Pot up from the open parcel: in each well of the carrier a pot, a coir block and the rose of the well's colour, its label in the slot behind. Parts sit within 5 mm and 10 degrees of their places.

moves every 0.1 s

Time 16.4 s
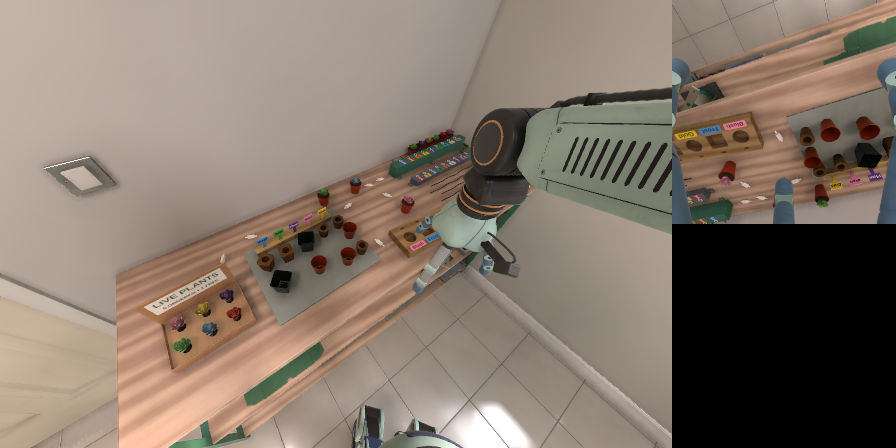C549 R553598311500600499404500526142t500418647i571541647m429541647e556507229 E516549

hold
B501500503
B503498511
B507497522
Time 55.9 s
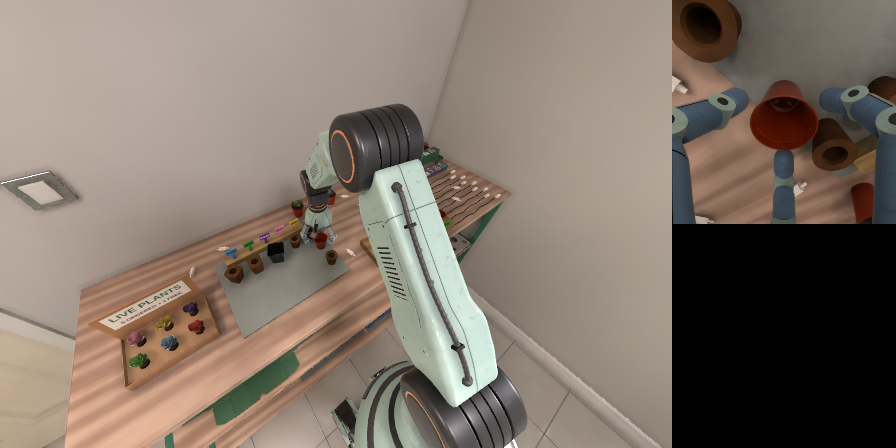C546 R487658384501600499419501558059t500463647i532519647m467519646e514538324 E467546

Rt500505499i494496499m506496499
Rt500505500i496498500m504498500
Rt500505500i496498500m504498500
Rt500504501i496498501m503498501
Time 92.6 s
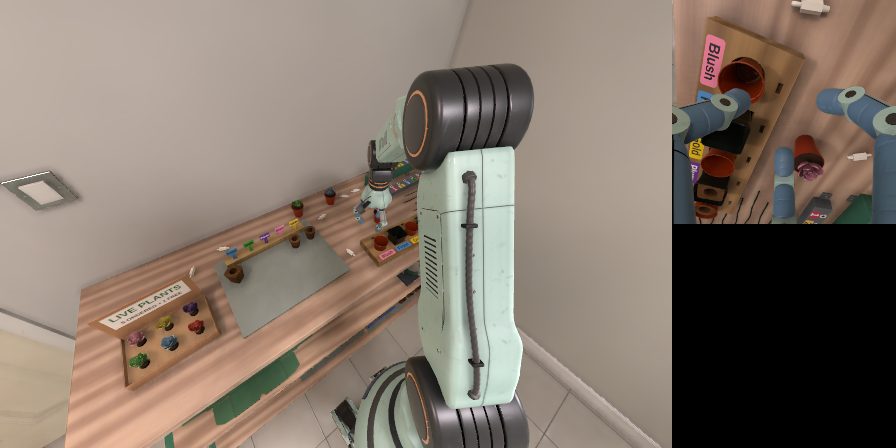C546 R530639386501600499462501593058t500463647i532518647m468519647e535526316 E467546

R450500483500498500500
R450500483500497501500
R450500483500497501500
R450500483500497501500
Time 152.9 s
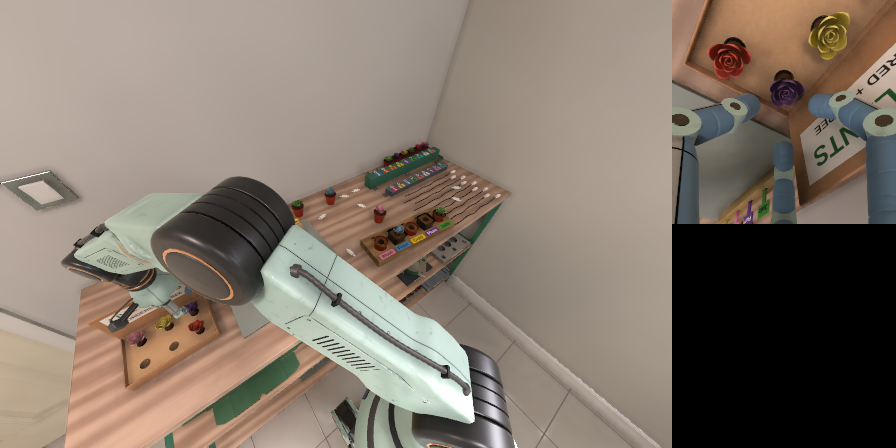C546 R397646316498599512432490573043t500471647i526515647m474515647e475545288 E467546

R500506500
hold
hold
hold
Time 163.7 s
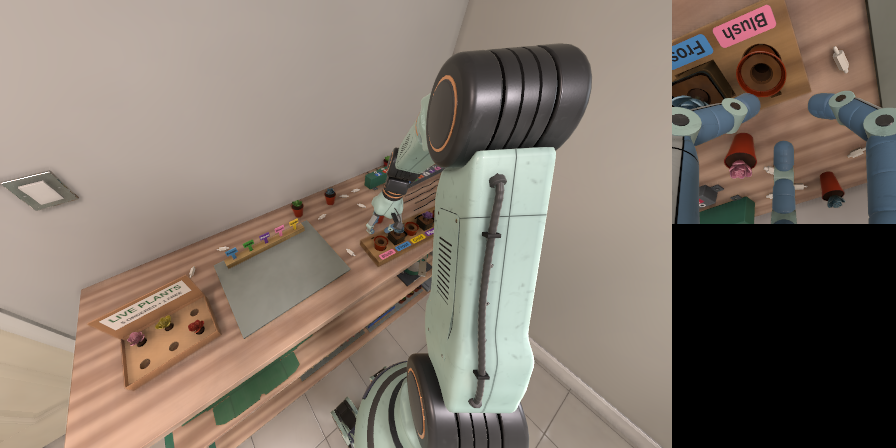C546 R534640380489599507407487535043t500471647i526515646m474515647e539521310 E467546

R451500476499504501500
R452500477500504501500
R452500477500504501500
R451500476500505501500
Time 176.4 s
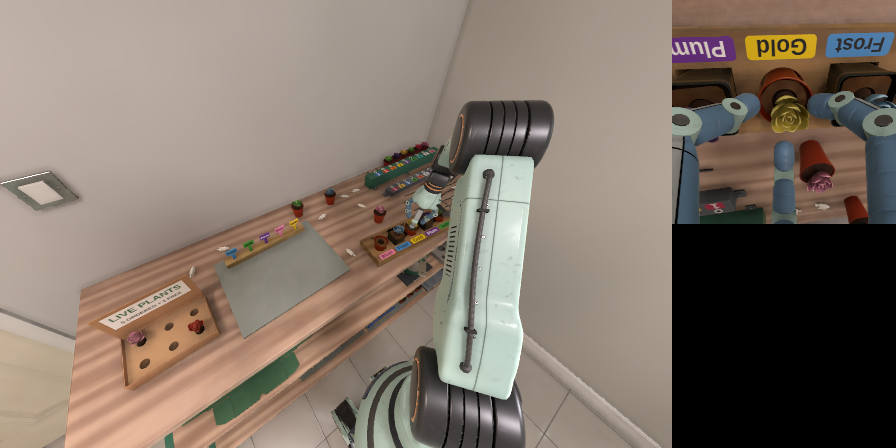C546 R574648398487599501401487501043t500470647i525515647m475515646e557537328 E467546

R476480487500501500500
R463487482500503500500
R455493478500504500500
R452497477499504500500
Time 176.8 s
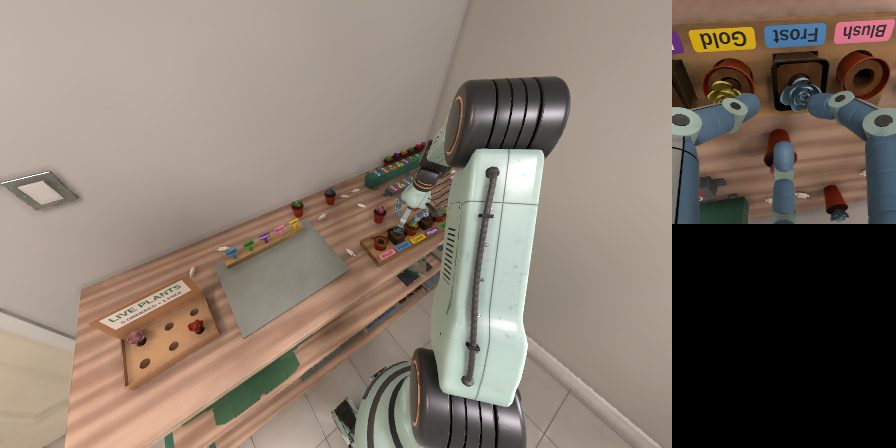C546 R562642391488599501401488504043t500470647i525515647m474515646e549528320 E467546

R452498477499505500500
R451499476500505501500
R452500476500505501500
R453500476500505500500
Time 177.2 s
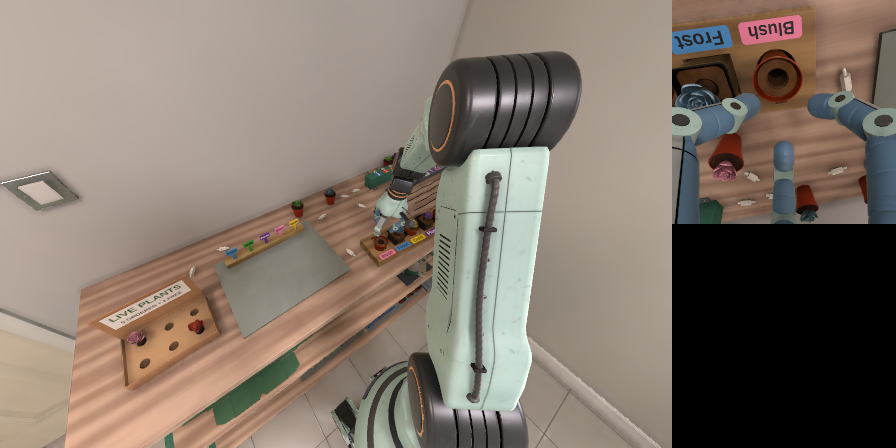C546 R540641381488599502401488511043t500470647i525515647m474515646e540522312 E467546

R453500476500505500500
R452500476500506501500
R452500476500506501500
R452500476500506501500
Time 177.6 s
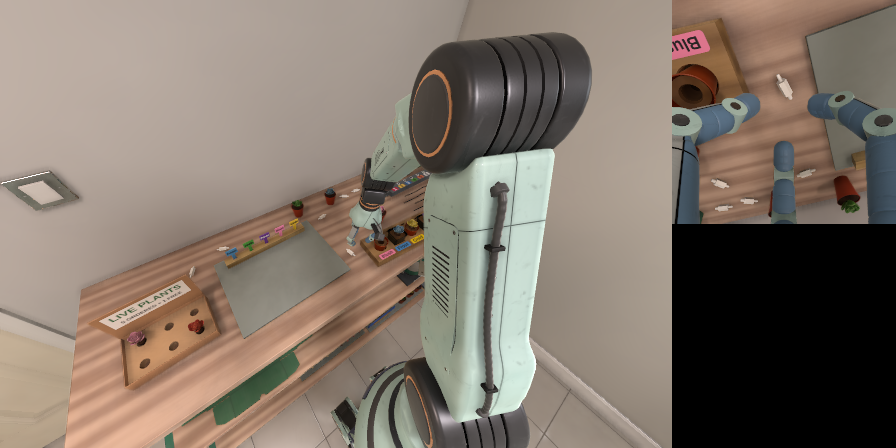C546 R517641369489599504403488521043t500470647i525515647m474515646e532518303 E467546

R452500476500506501500
R452500477500506501500
R451500476500506501500
R452500476500506501500
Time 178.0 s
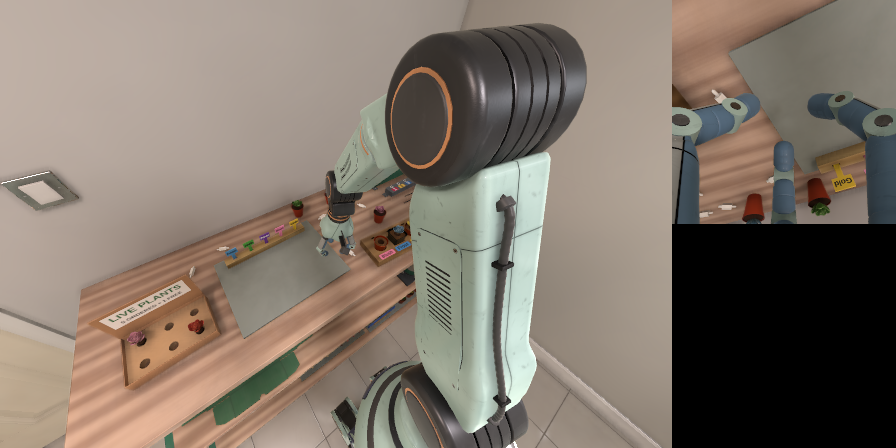C546 R496641358490599506405488530043t500470647i525515647m474515646e526517298 E467546

R452500476500507501500
R452500477499507501500
R452500477499506502500
R453500476500506502500
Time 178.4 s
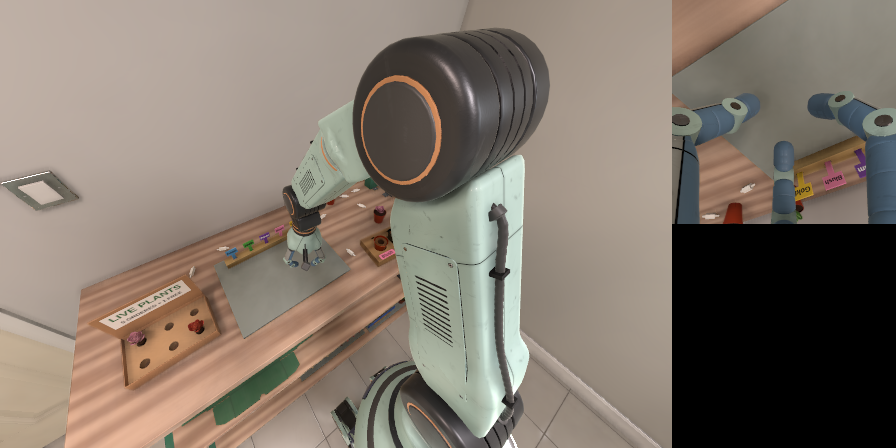C546 R475641348490599507409488539043t500470647i525515647m474515646e520517295 E467546

R452500476500507501500
R452500476500507501500
R452500477500507501500
R452500476500507501500
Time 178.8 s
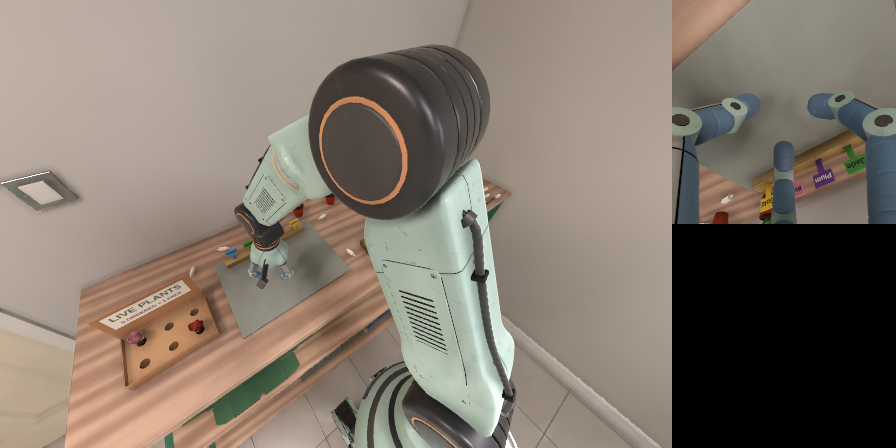C546 R454641337490599509413487548043t500470647i525515647m474515646e511520293 E467546

R452500476500506501500
R452500476500506501500
R452500476500506502500
R452500476500506502500
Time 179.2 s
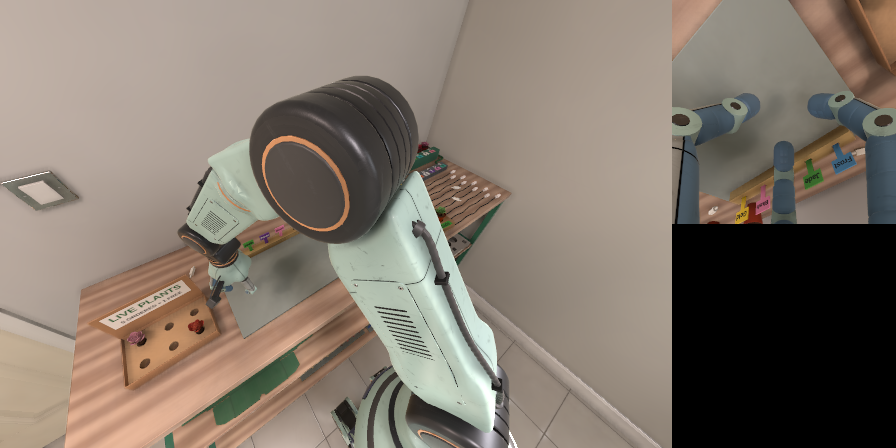C546 R433641326490599510418486556043t500470647i525515647m474515646e500524291 E467546

R452500476500506501500
R452500476500506501500
R451500476500505501500
R451500476500505501500
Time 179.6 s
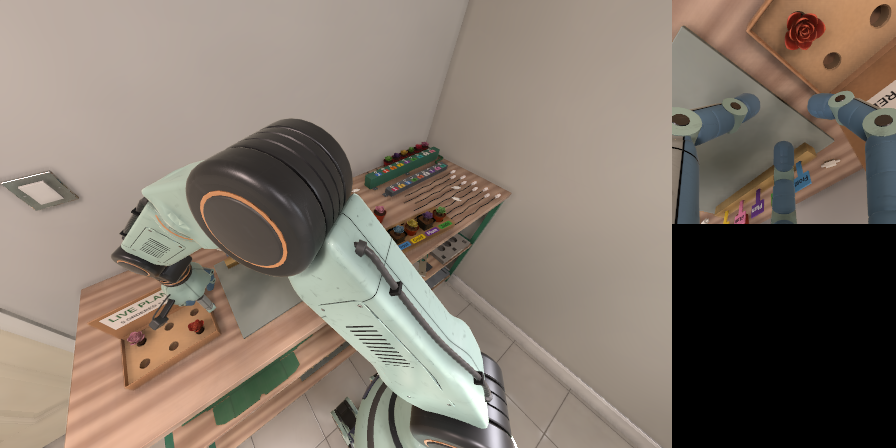C546 R412641316491599512424486563043t500470647i525515647m474515646e488531287 E467546

R452500476500505502500
R453500476500505502500
R453501477500505501500
R453502477500504501500
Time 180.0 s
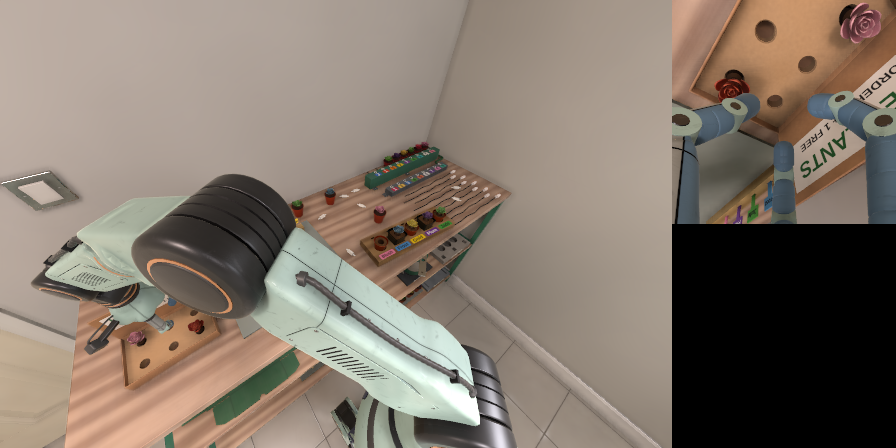C546 R391641305491599513429485569043t500470647i525515647m474515646e475543283 E467546

R454503477500504501500
R460505480500503501500
R468507485500502501500
R480511491
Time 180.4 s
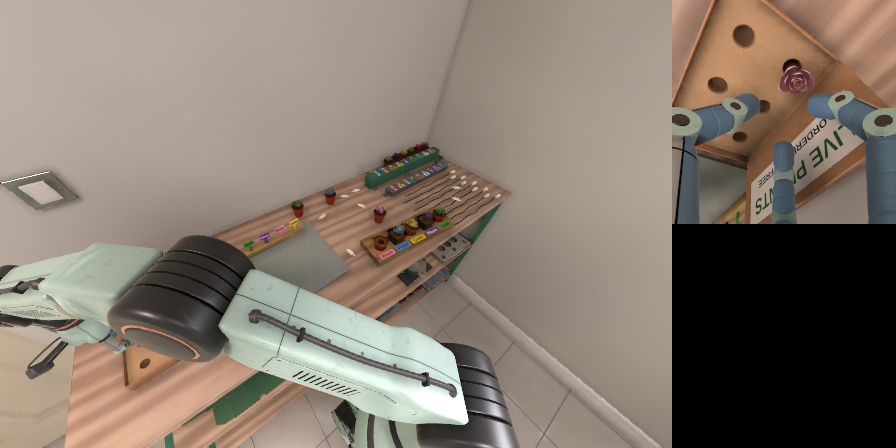C546 R375643297491599513432485572043t500470647i525515647m474515646e463559278 E467546

R491514496
R497509499501500501500
hold
hold
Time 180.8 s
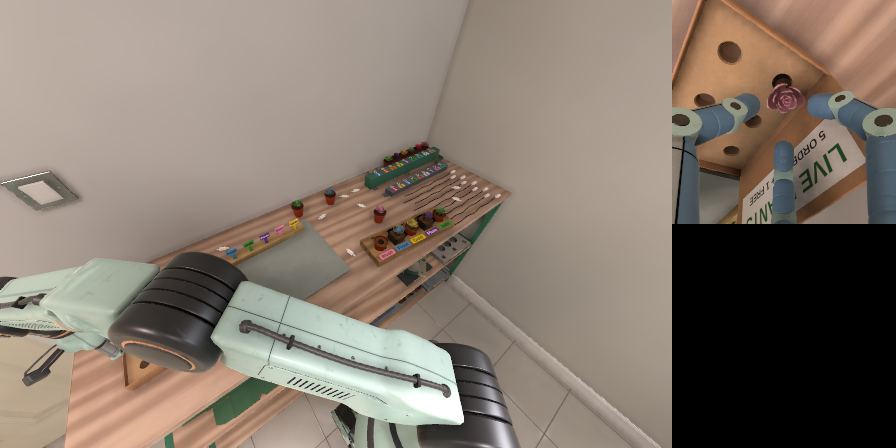C546 R371648295491599514433483572043t500470647i525515647m474515646e461562277 E467546

R499509501t500502500i499499500
R498518502t500501500m501500500
R497525504
R497526504
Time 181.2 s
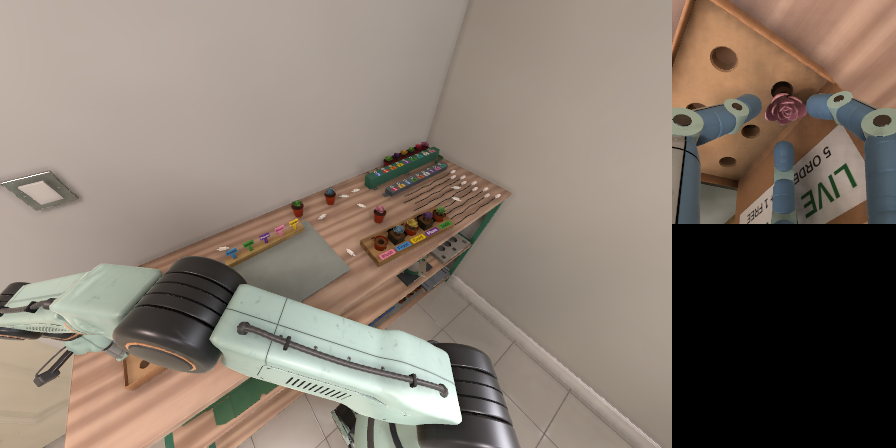C546 R370654296491599514433483572041t500472647i525514647m475515646e459566278 E467546

R498523503
R498516502
R499508502
R500502501
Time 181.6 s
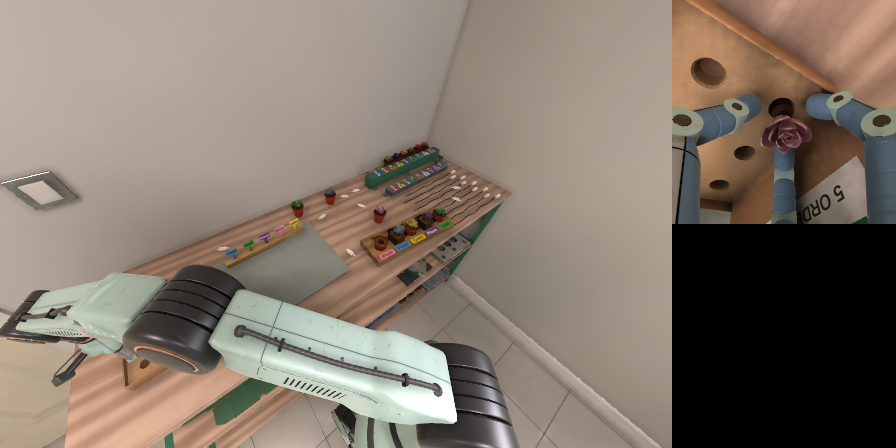C546 R370661297491599514433483572041t500472647i524514647m475515646e458571278 E467546

hold
hold
Rt500507500i495497500m504497500
R500501500t500513500i490494500m510494500
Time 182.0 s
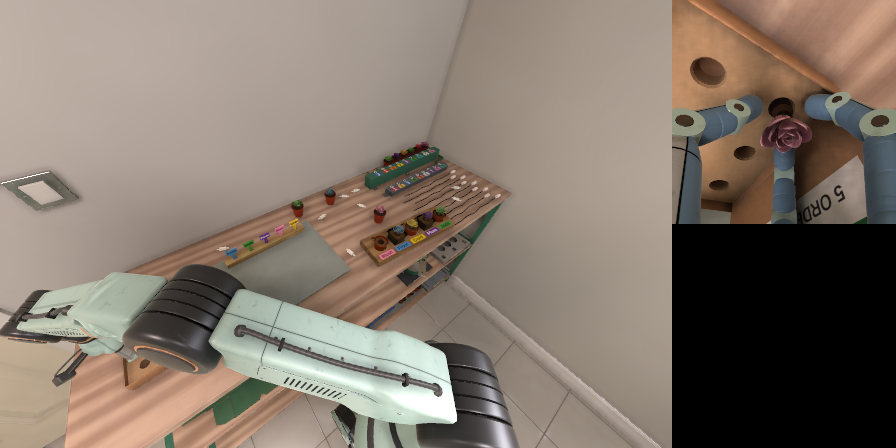C546 R370662297491599514433483572035t500475647i522513647m477513646e458571278 E467546

Rt500513500i489494500m510494500
R500501500t500509500i489494500m510494500
R500501500t500506500i495497500m504497500
R500501500i496498500m504497500
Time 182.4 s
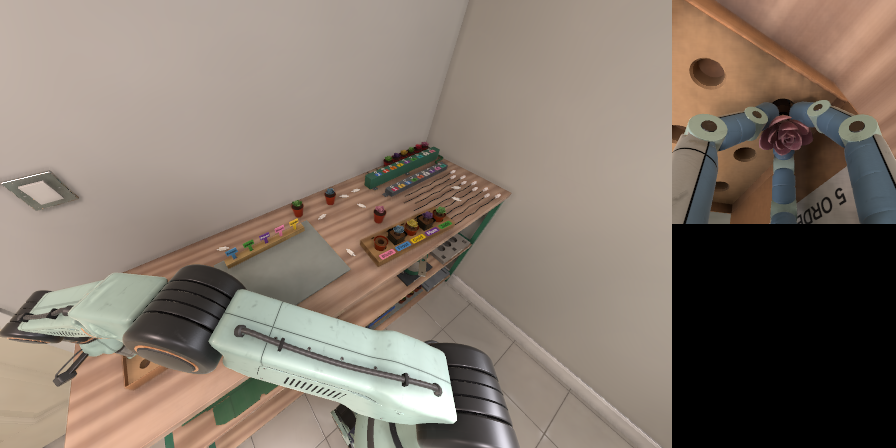C546 R370662297491599514433483572013t500487647i512507647m486508647e457571278 E467546

R500501500t500503499i497498499m503499499
Rt500506497i493496496m507497497
Rm506497497
hold
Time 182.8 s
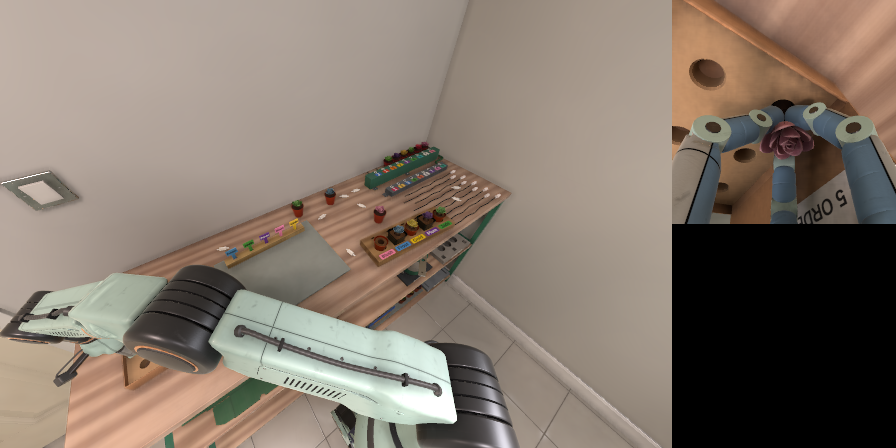C546 R370662297491599514433483572004t500491646i508505645m490506645e457571278 E467546

hold
R501498499t500502500i497498499m502499499
R501489499t500501500
R501479500
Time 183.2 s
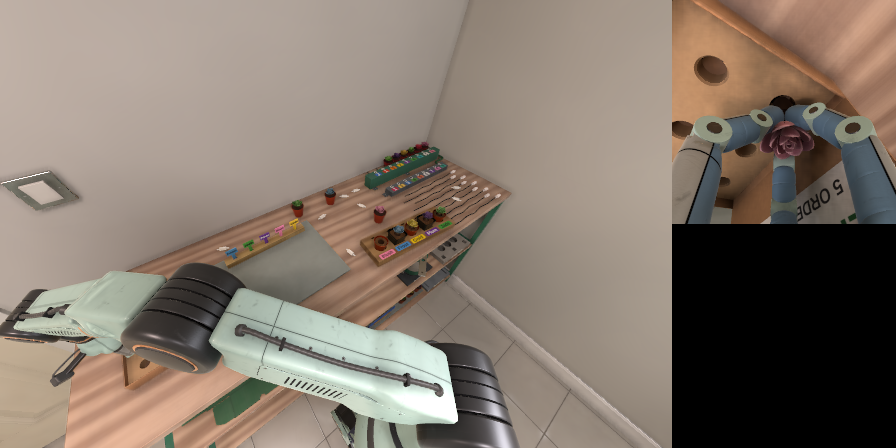C546 R370659297490599514433483572004t500491646i508505646m490506645e458570278 E467546

R504469502499499500500
R510464503
R521463508500498499500
R533467512500496499500i498499499
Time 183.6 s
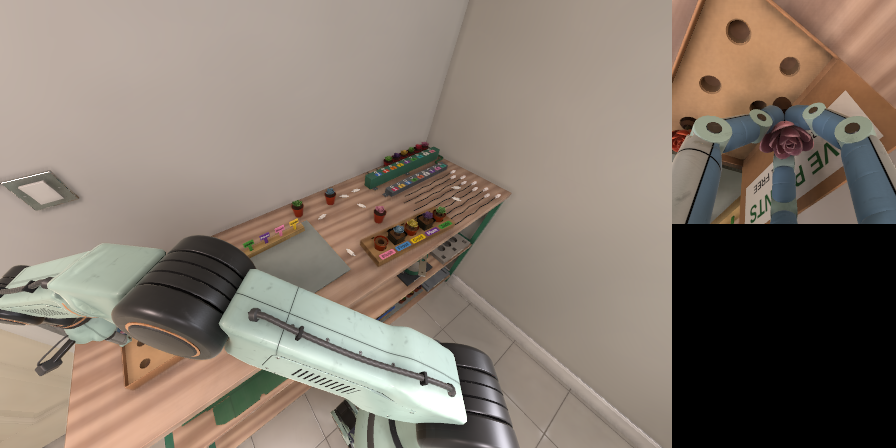C546 R377644300490599513431484571004t500491646i508505646m490506645e464558279 E467546

R541474514499496499500m501500500
R546482516499496499500i499499499
R549489517500496499500t500501500
R549492517500496498500i499499500
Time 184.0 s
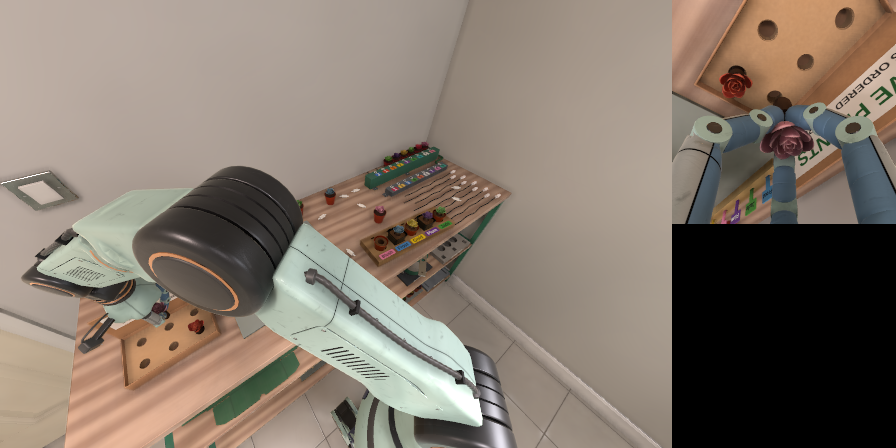C546 R397637307490599512427484566004t500491646i509505646m490506646e479538283 E467546

R549495517499496498500t500500499i499499500
R549498518499495498500m500499500
R550500518499495499500t500499500i500499500m499500500
R549500518499495499500t500501500i498499499m501499499
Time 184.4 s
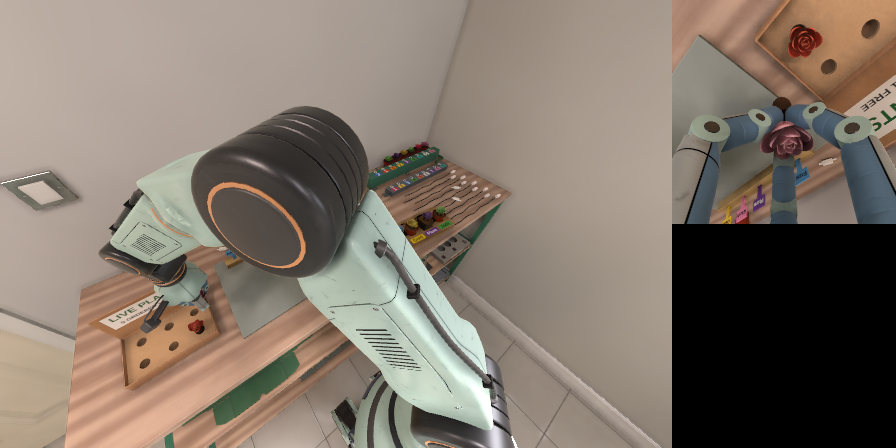C546 R418636314490599510422486561005t500490646i509505646m490506646e493527286 E467546

R549500518500495498500t500502499i497498498m503499498
R549500518500495498500
R548500519499495498500t500502499i497498498
R548500520499495498500m503499499
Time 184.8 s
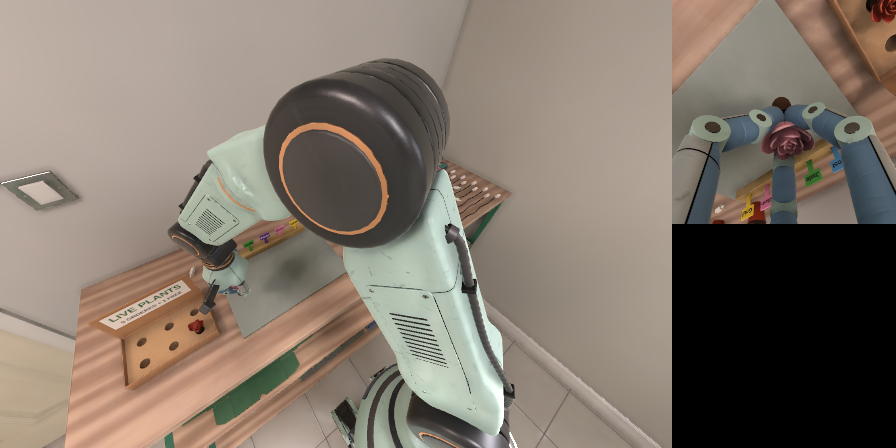C546 R440636323491599508417488555004t500491645i509504646m490506645e506520287 E467546

R548500521499495499500i496498498
R548500521500495499500m504499499
R548500522500494498500
R547500523500494498500m504498498
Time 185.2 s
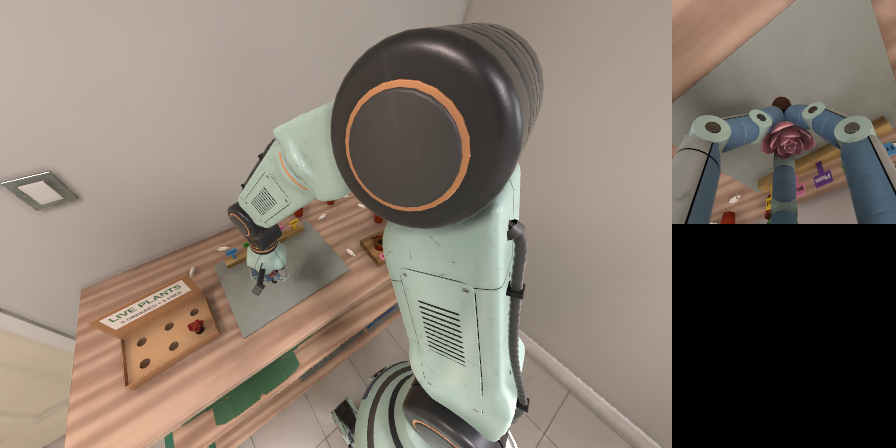C546 R461636332491599506413489547004t500491645i509504646m490506646e517516288 E467546

R547500523499495499500t500502499i495498498
R547500524499495499500
R546500524500494498500
R545500524500494498500
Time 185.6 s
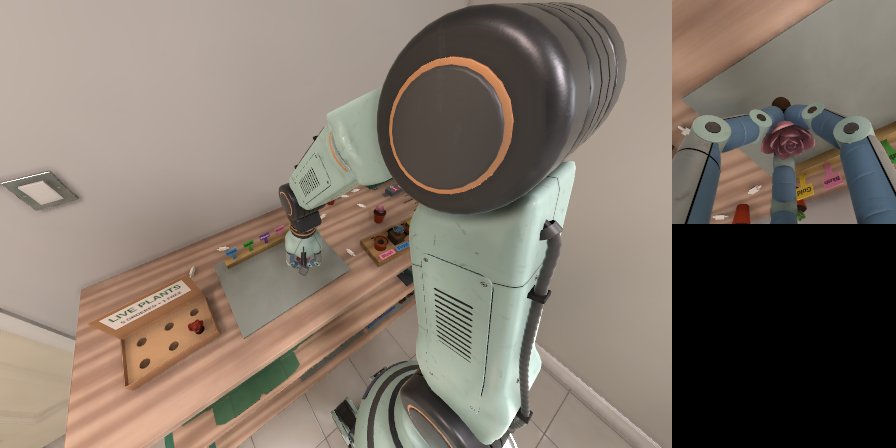C546 R479636342491600504409490541004t500491645i508504646m490506646e524514289 E467546

R546500525500495498500i496499498
R545500526500495499500
R545500527500495499500
R544500527499495498500
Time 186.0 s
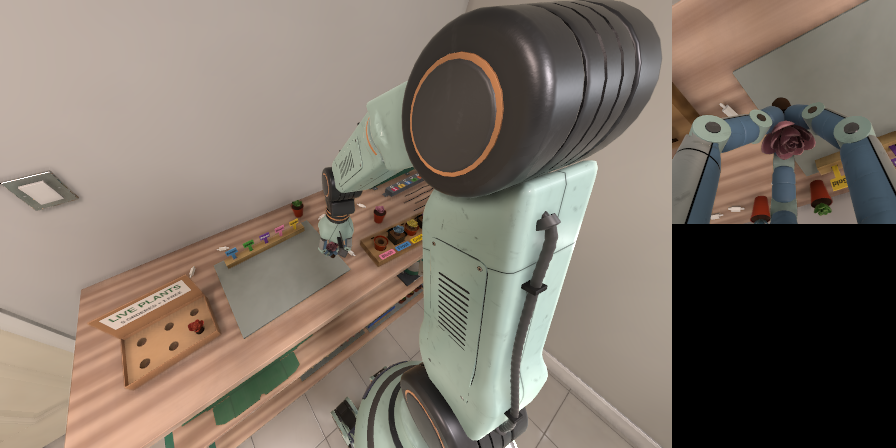C546 R501635354492600502406491533004t500491645i508504646m490506646e529514292 E467546

R544500527499496498500
R544500528500496499500
R546500528500496499500
R546500528500496499500
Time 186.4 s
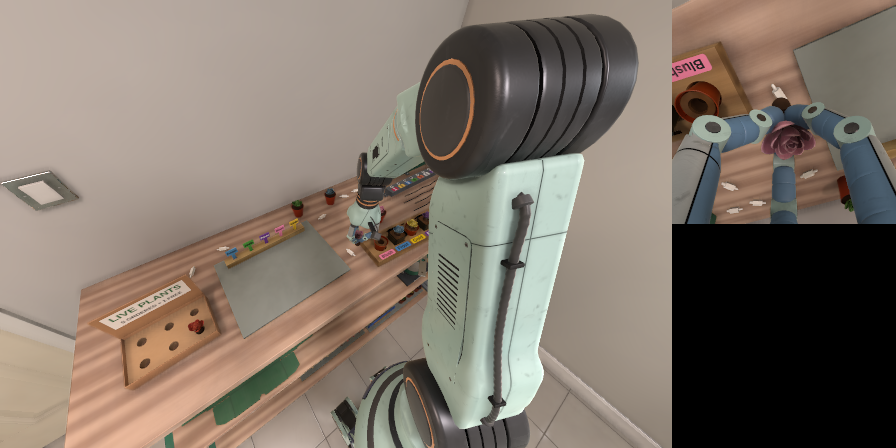C546 R521635366492600501404492527004t500491645i508504646m490506646e533516298 E467546

R544501527500496499500t500502500i495499498
R542502526500496499500
R537502523500497499500
R530503518500498499500t500501500i496500498
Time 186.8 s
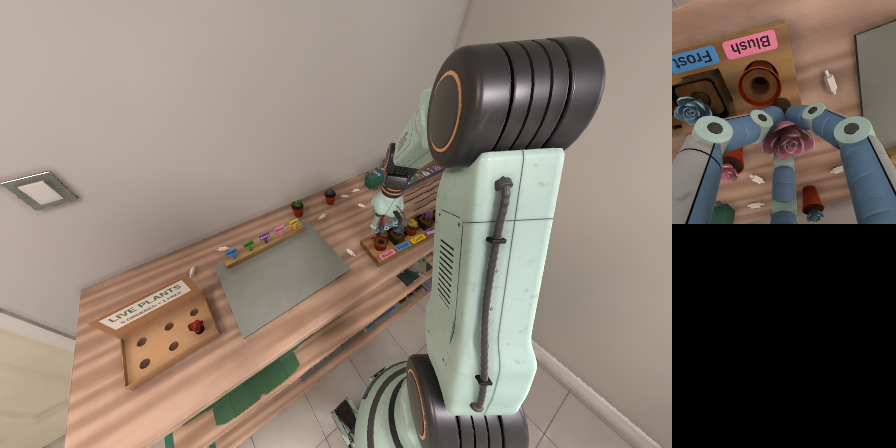C546 R538636377492600500403492522004t500492646i508505646m489506646e538520307 E467546

R518508511t500499500i497500498m504499498
R508512506i498500499m503499499
R502509502m502499499
hold
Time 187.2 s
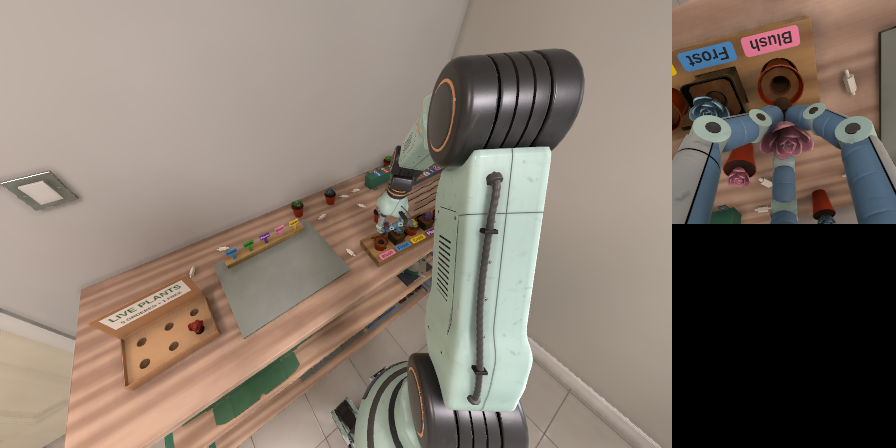C546 R541640379492600500403493522005t500490646i508505646m490506646e540522311 E467546

Rt500501500m503499499
Ri497499499
R500502500t500502499m503499498
R501509500501500502500t500501500m502499499
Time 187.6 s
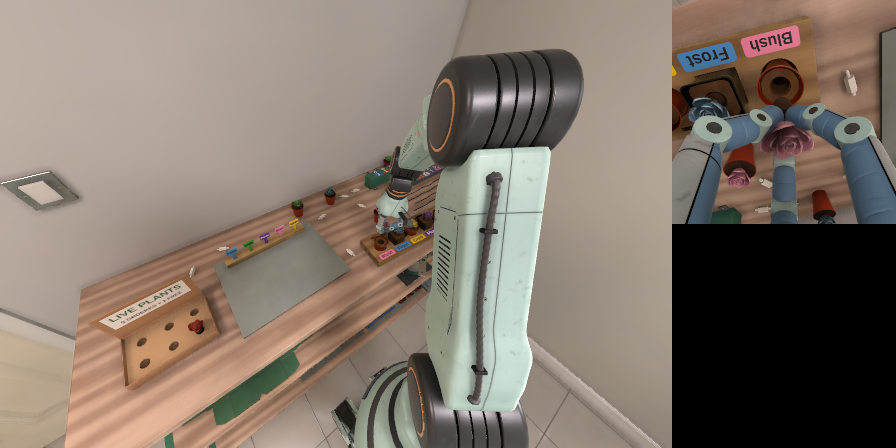C546 R541641379492600500403492521004t500491646i508505646m490506646e540522312 E467546

R502516500501500505500i498499499
R502519500501500505500t500499500i499500499m501500499
R501518500500500503500m501500500
R500514499500500501500
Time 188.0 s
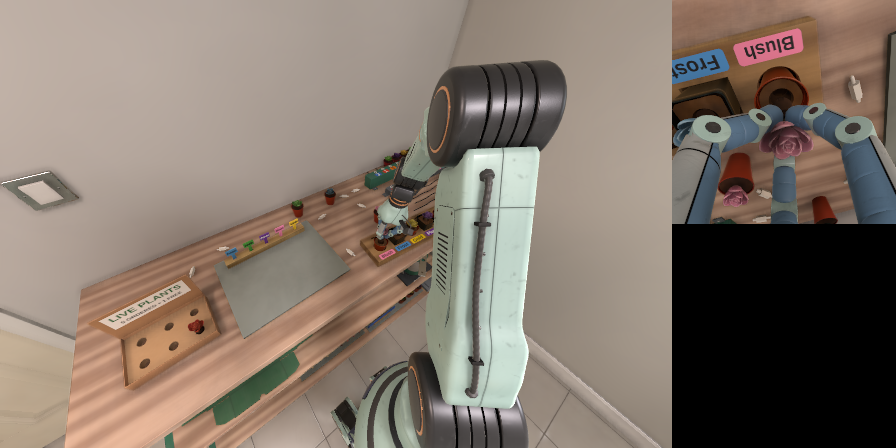C546 R542648379486599501403487522005t500490646i508505646m490506646e542525316 E467546

R500510500t500501499m502499499
R500508500t500503499i497498499m503498499
R500507500
R500504500
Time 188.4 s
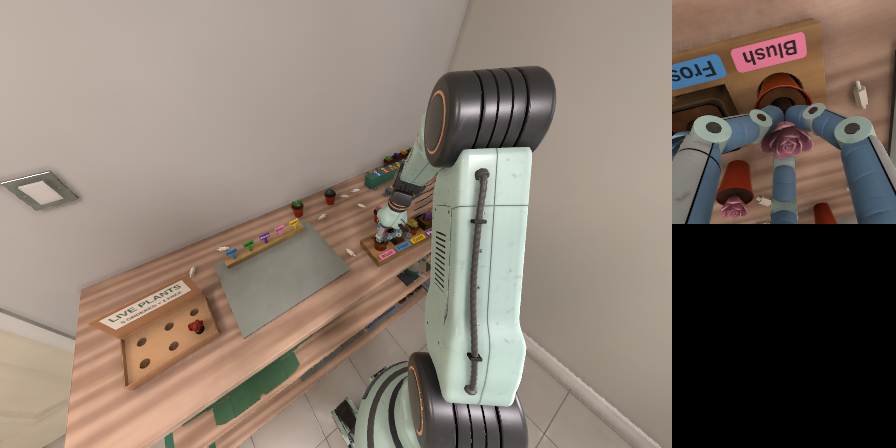C546 R542652379487599501403487521004t500491646i508505646m490506646e542527318 E467546

hold
R500500500t500501499
Rt500501500i498499499m502499499
Rt500501500i499499499m501500499
Rt500501500i499500500
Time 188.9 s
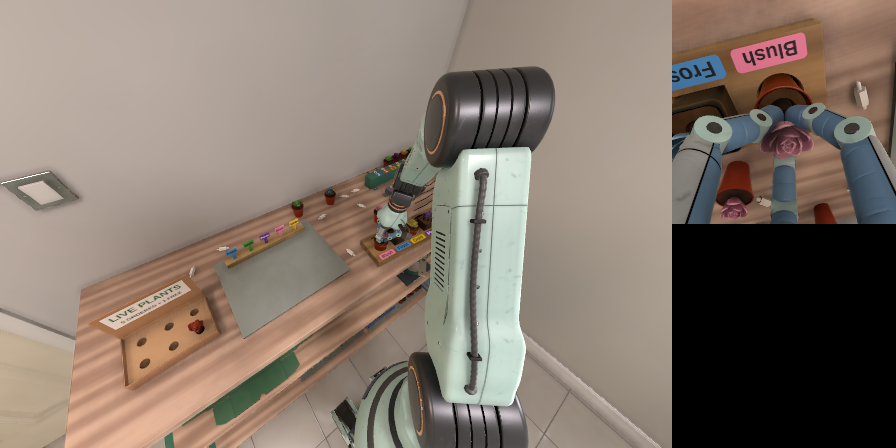C546 R542652379487599501403487521004t500491646i508505646m490506646e542527318 E467546

Rt500499500i501501500m499501500
Rt500497500i503502500m497501500
Rt500494500i505502500m495502501
Rt500483500i515508500m486508500
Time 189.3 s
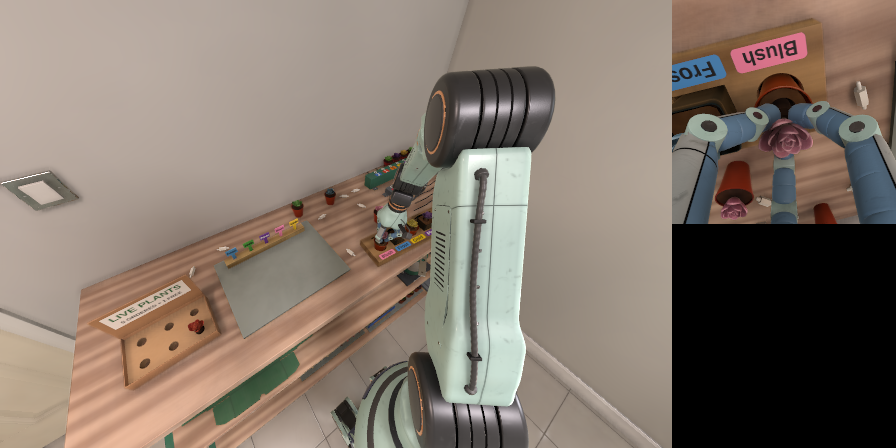C546 R542652379487599501403487521010t500488646i511507646m488507646e542527318 E467546

Rt500483500i515508500m486508500
Rt500487500
Rm495503500
hold
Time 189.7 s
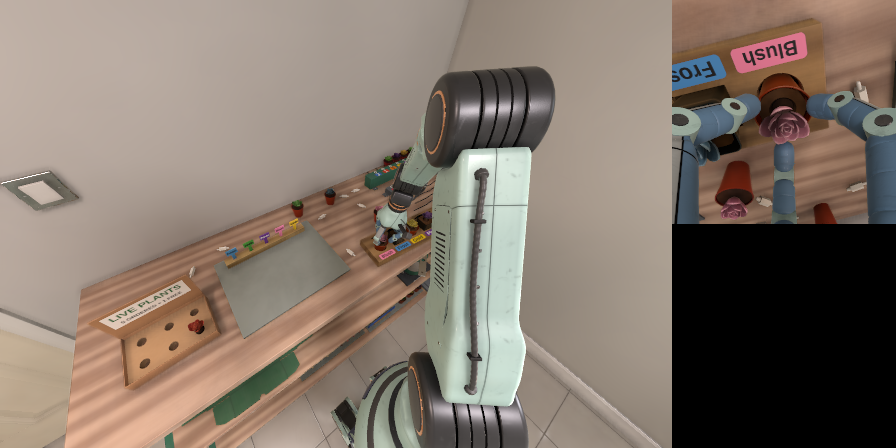C546 R542652379487599501403487521043t500471646i525514646m474515646e542527318 E467546

R500498500
R500490500
R499480500
R490474499500499500500
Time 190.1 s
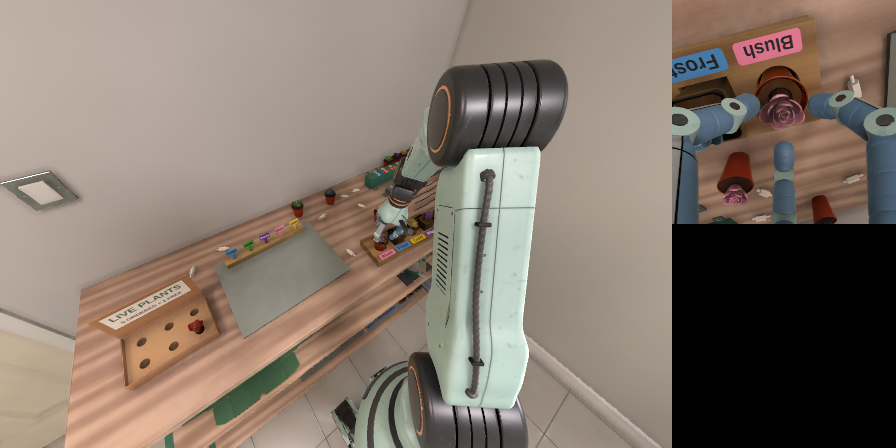C546 R541646379487599501403487521043t500470646i526515646m474515646e542525316 E467546

R479473498
R465479498500498499500
R454487498500497499500
R448493498500496499500
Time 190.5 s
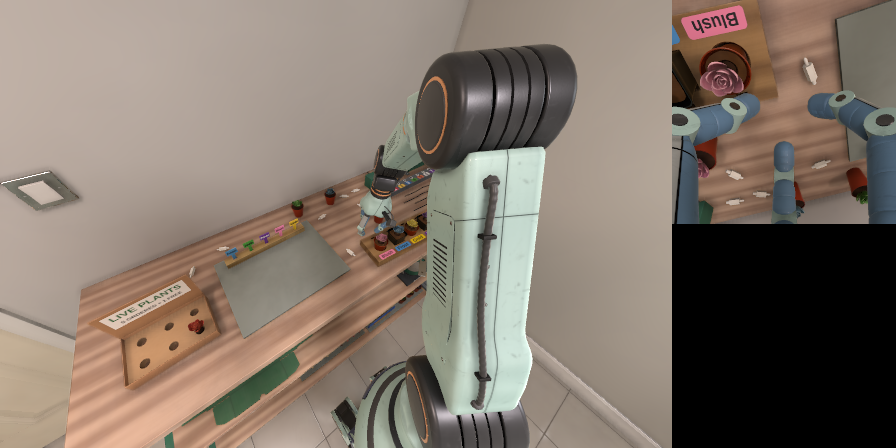C546 R528638378488599501402488518043t500470646i526515646m474515646e536521309 E467546

R447496498500496498500
R446497498500496498500
R447499498500495499500
R447500498500495499500
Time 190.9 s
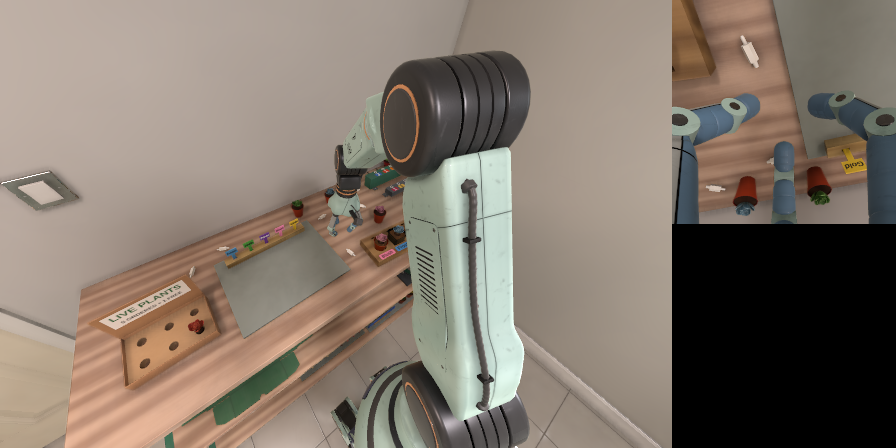C546 R502637377492600500401492511043t500470646i526515646m474515646e528522309 E467546

R448500498500495499500
R447500498500495499500
R447500498500495498500
R447500498500495498500
